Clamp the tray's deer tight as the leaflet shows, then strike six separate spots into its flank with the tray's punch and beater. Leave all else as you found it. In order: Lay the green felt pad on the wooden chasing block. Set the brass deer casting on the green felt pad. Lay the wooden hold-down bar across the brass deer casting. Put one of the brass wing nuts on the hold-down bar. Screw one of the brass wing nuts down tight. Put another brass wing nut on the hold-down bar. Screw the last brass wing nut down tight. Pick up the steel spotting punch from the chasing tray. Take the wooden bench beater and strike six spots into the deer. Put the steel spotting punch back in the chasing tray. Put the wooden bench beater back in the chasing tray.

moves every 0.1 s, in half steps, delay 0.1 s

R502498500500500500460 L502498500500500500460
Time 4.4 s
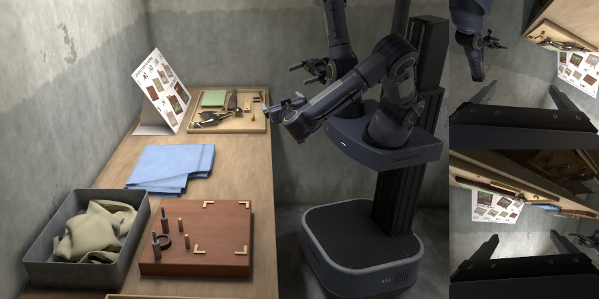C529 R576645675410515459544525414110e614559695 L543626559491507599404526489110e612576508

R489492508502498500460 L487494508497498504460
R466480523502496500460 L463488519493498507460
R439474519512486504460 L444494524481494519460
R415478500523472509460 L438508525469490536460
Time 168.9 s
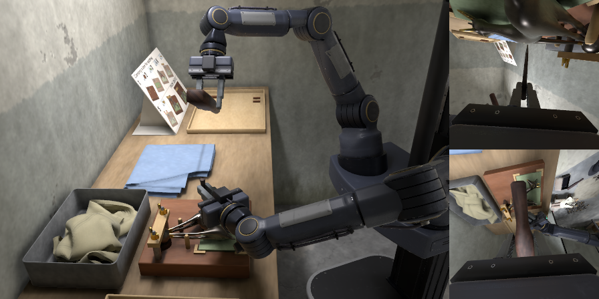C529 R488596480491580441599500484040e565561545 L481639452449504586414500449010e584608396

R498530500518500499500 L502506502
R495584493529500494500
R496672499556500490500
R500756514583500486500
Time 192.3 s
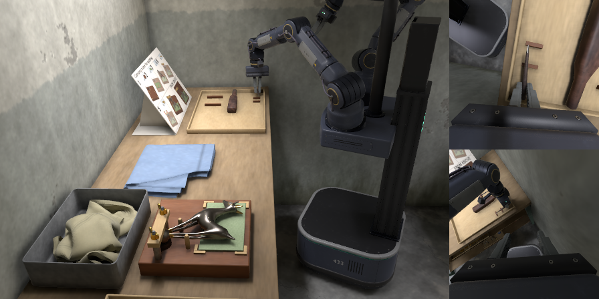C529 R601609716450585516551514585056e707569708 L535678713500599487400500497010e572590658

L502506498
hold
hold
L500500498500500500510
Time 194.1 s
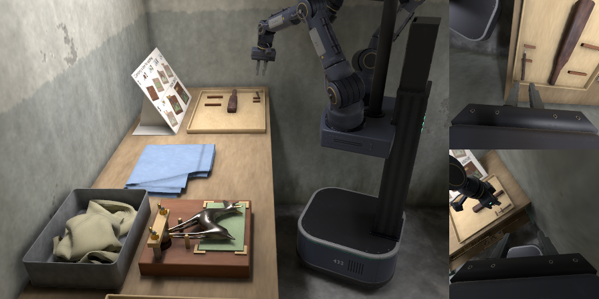C529 R601609716450585516551514585056e707569708 L540648706482596520402482496020e587558627

L544446436536502519500
L541458437526502514500
L536476447513502506500
L523490465504500501500
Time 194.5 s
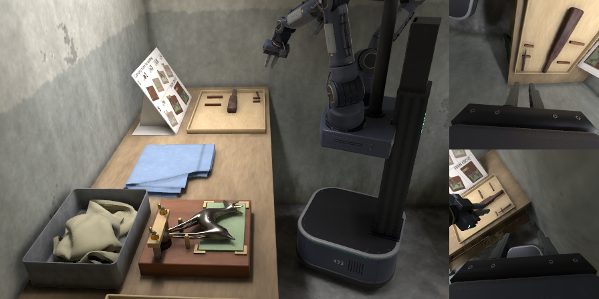C529 R601609716450585516551514585056e707569708 L549637693471586543405471493020e595551603

L510496483
hold
hold
L500500498
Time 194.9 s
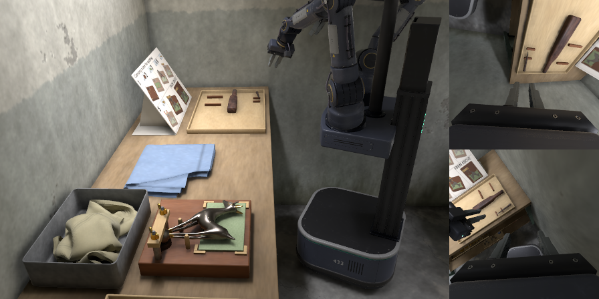C529 R601609716450585516551514585056e707569708 L551636690471585543404471493020e596551600

hold
hold
hold
hold
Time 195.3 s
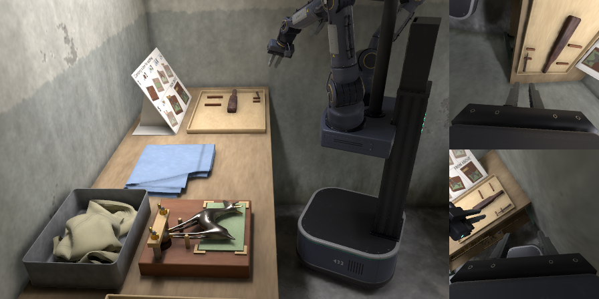C529 R601609716450585517551514585056e707569708 L551636690471585543404471493020e596551600

hold
hold
hold
hold
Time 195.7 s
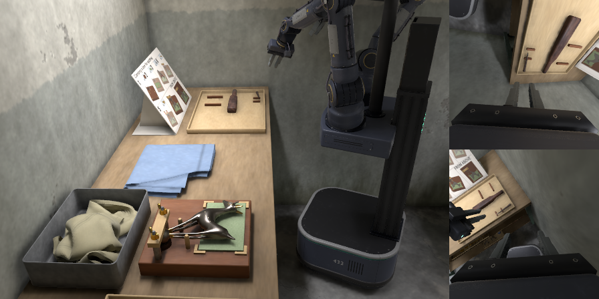C529 R601609716450585517551514585056e707569708 L551636690471585543404471493020e596551600

done
